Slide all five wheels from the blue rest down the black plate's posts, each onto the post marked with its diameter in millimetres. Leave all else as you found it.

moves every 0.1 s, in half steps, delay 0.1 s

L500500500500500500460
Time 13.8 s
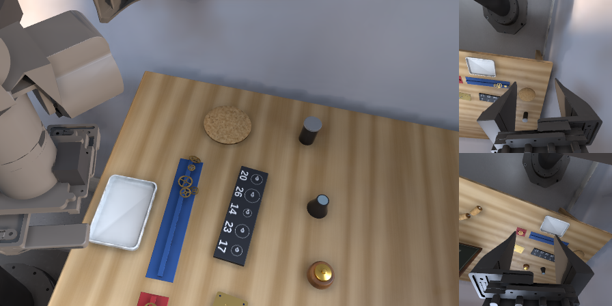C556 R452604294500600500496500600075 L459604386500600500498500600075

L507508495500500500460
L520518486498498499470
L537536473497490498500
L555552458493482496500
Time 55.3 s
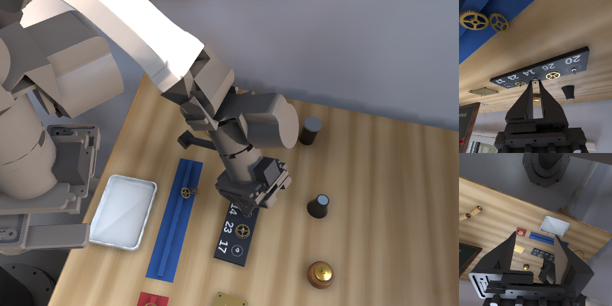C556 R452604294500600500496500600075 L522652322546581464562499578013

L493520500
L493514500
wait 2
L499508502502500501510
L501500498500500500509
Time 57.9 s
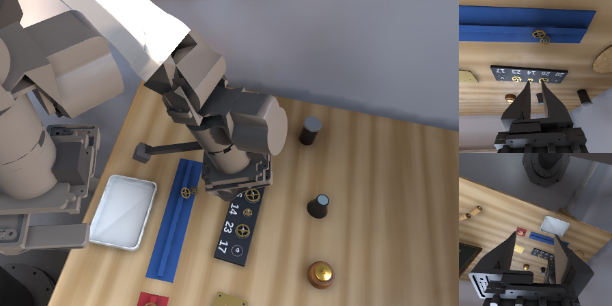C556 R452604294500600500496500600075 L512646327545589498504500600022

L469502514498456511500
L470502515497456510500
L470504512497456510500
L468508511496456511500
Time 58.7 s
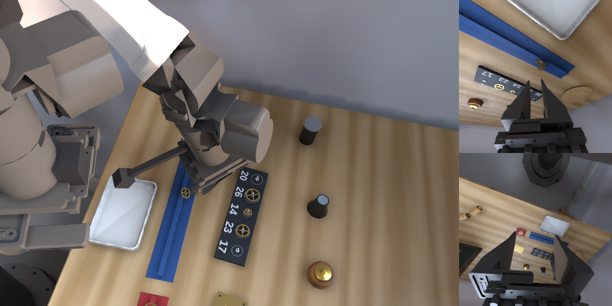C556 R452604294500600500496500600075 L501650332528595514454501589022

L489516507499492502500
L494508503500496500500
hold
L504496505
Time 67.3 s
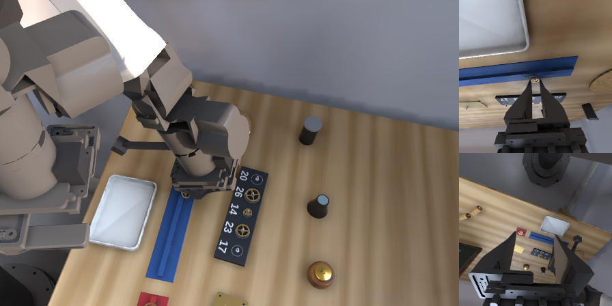C556 R452604294500600500496500600075 L500655331542591492522498598016

L535446453497516489500
L546456430495522485500
L554470416496526484500
L556490412496526484500
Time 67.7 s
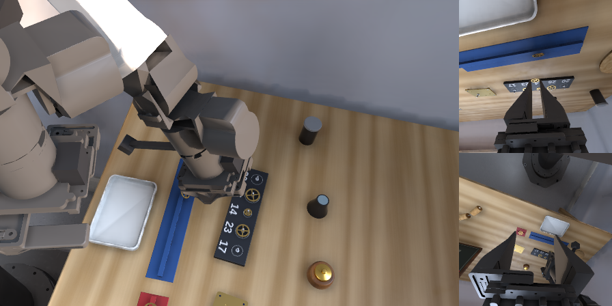C556 R452604294500600500496500600075 L506648323546588487530498595016

L551504416496526486500
L543512428497524489500
L532516438498520492500
L523520453499512495500
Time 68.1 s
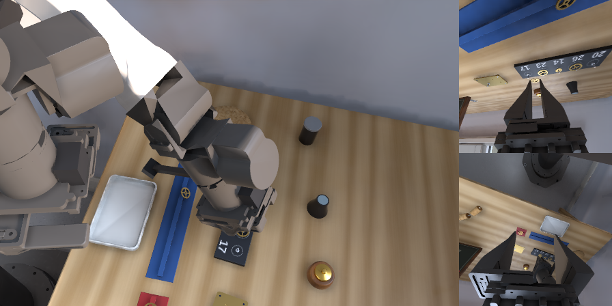C556 R452604294500600500496500600075 L515647309552583478543497590016

L514522469
L506518482500504500500
hold
hold
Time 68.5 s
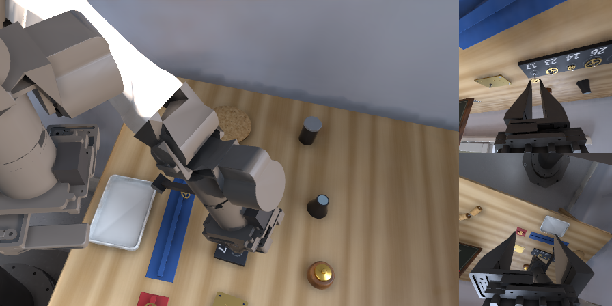C556 R452604294500600500496500600075 L518650305553581475546497589016

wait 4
L498510499500500500500
L499512502499498502500
L498514499
hold
L497508498
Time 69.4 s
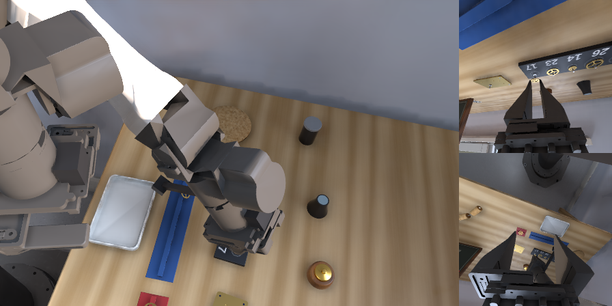C556 R452604294500600500496500600075 L518650305553581475546497589016

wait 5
L498498499500500500500
L500494500
L498502503502500501500
L490514501
L495514504502500501500
hold
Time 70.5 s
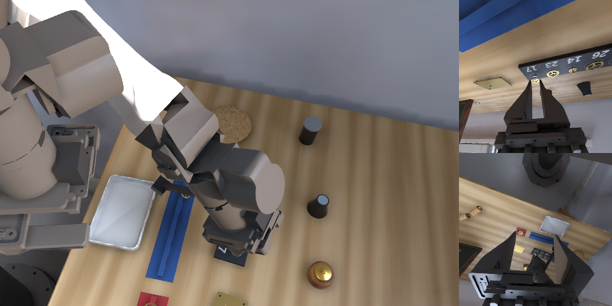C556 R452604294500600500496500600075 L518651305553581476546497589016

hold
L500496500500500500500
L506482497499500497500
L506482494498500496500
L507486495
L501498494499500497500
L500508500500500500500
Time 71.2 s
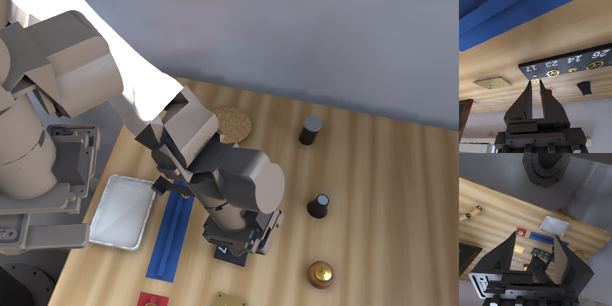C556 R452604294500600500496500600075 L518651305553581476546497589016

L501510503
hold
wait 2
L503496499500500500500
L507484495498500496500
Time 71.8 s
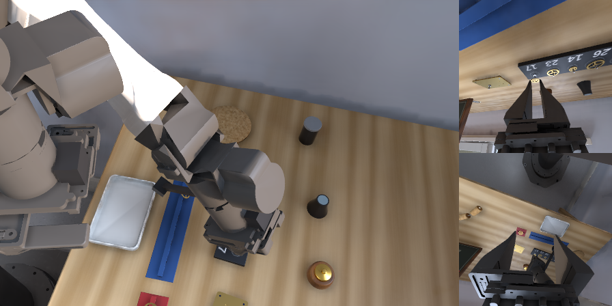C556 R452604294500600500496500600075 L519650305554581475545497589016

L507484492
L505490499498498499500
L500500500
L497512501499500502500
L496514502501500503500
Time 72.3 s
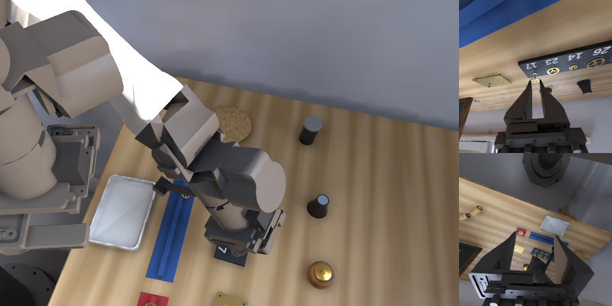C556 R452604294500600500496500600075 L519650305554580475545497589016

hold
L498508499
hold
hold
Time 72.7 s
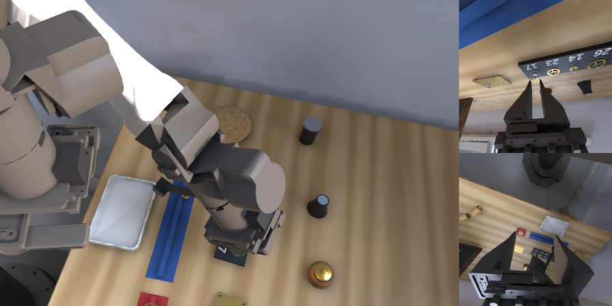C556 R452604294500600500496500600075 L519650304554581475545498589016

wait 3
L498498503502500501500
L498488503502502501500
L498486503
hold
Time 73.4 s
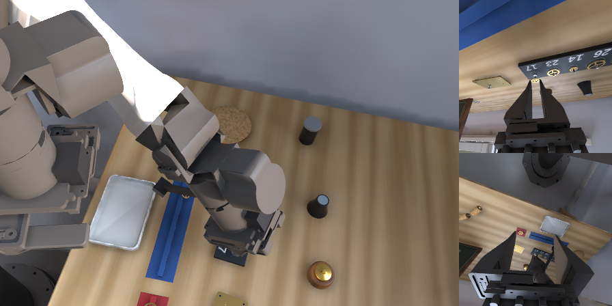C556 R452604294500600500496500600075 L519650305553581475546497589016

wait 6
L506482497
L507482495498502496500
L507484495
L501500498501502498500
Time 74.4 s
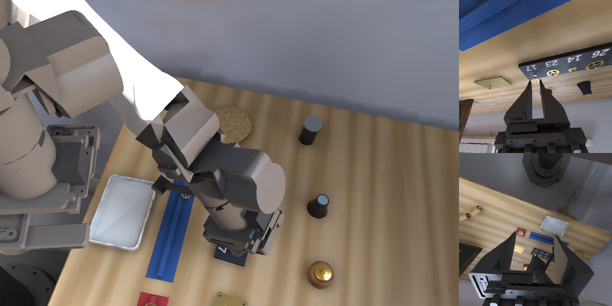C556 R452604294500600500496500600075 L518650305553581475546497589016

L495518504503500502500
L494518506
hold
hold
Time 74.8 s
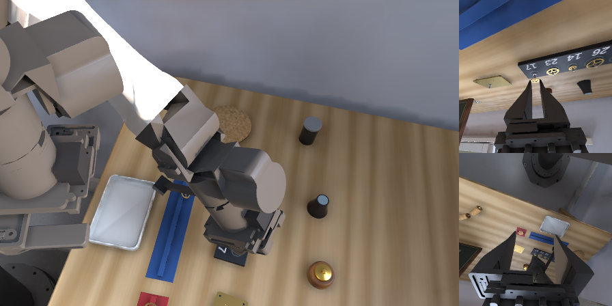C556 R452604294500600500496500600075 L518650304553581475546497589016

L495516504
hold
hold
hold
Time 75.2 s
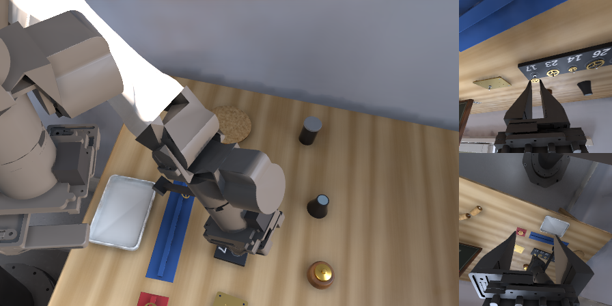C556 R452604294500600500496500600075 L518651305553581475546497589016

hold
L496510502
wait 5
L501496498500500500500
L505482496499500497500
L504482498
L503486499498498499500
L500488500
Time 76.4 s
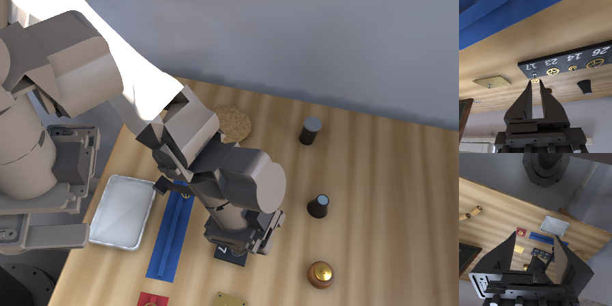C556 R452604294500600500496500600075 L519650305553581475546497589016

hold
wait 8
L502498497498498499500
L501506498
L500512500500498500500
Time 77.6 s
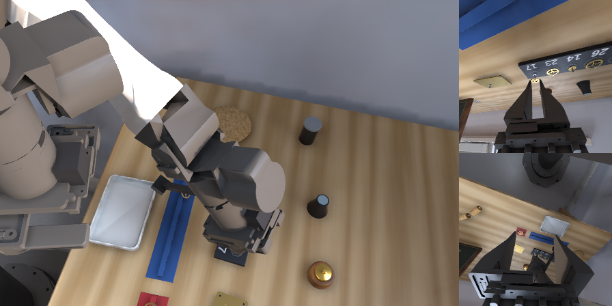C556 R452604294500600500496500600075 L518650305553581476545497589016

L497514498
L498514503
L498514503501500503500
hold
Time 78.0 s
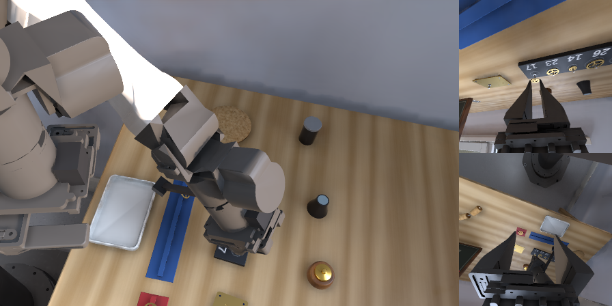C556 R452604294500600500496500600075 L519650305554581475545497589016

hold
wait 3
L501498498500500500500
L505488496499500497500
L504488500
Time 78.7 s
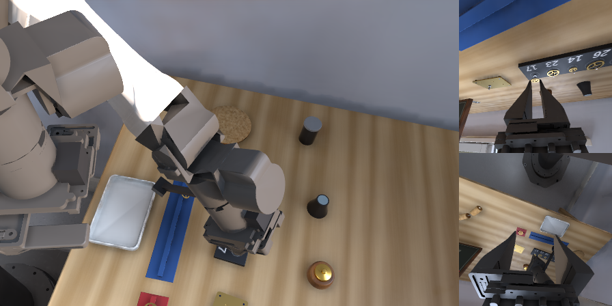C556 R452604294500600500496500600075 L518650304553581475545497589016

L501494503500500500500
L495506501501500503500
L490516501502500504500
L492516502
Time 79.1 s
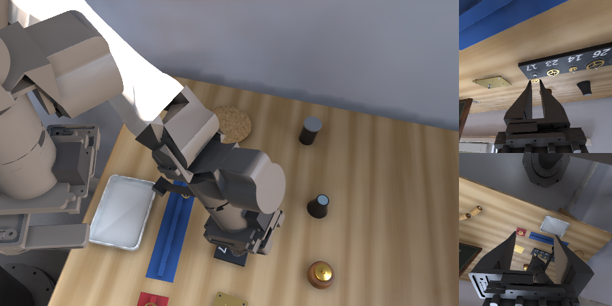C556 R452604294500600500496500600075 L518650305553581476545497589016

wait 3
L496516502
L497518501502500501500
L499520502
L498524503
hold
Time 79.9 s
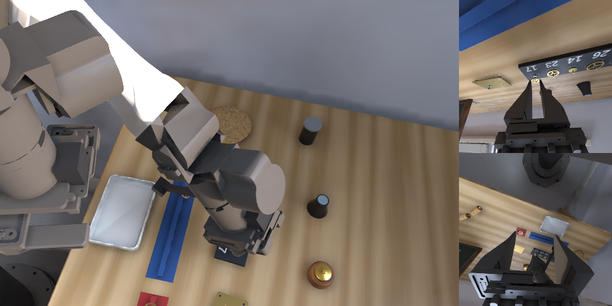C556 R452604294500600500496500600075 L518651305553581476545497589016

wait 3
L500506500500500500500
L504490498499500497500
L501486494
L503490499
L498502503499500502500
L494514503501500503500
L491514499
hold
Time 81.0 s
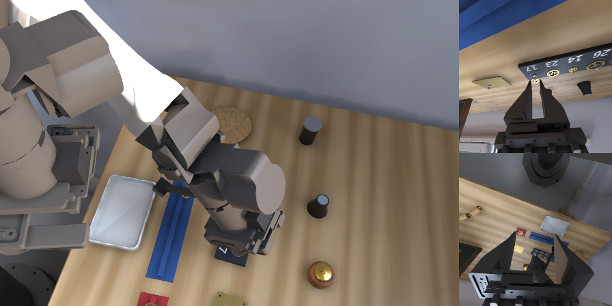C556 R452604294500600500496500600075 L518651304553581475545497589016

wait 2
L497498501500500500500
L504484498499500497500
L504482498498500499500
L500488500
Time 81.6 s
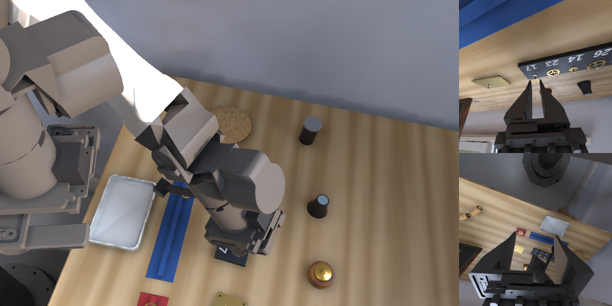C556 R452604294500600500496500600075 L519650304554580475545497589016

L495502497501500503500
L493512500
L496512502501498503500
hold
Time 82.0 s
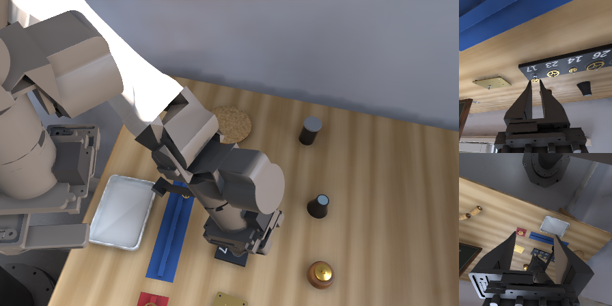C556 R452604294500600500496500600075 L518651304553581475545497589016

hold
L499510502500500500500
L500512500
L497518498
L498518499
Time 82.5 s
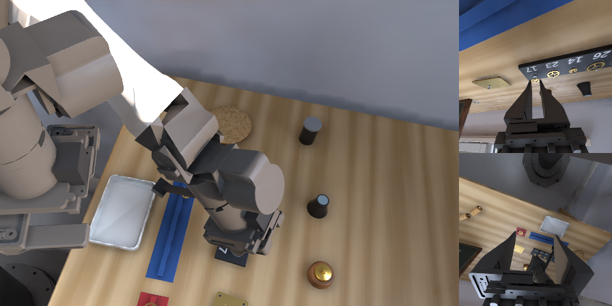C556 R452604294500600500496500600075 L518651305553581476545497589016

hold
hold
hold
L500504500500500500510
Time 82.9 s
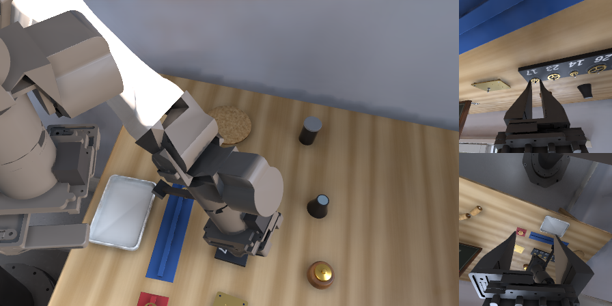C556 R452604294500600500496500600075 L518652305553581476545498589016

L500500500
hold
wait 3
L496484502
L490470508499500502500
